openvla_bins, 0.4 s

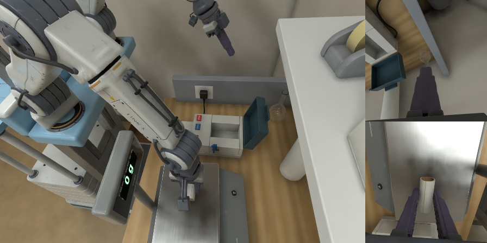R 25 198 580, 12 59 80, -98 -6 19, 26. L 174 -252 709, 58 58 57, 46 -81 36, 0. Camera 729, -12 -60 -79

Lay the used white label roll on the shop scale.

130 137 138 128 128 128 64 128 128 128 128 128 128 0
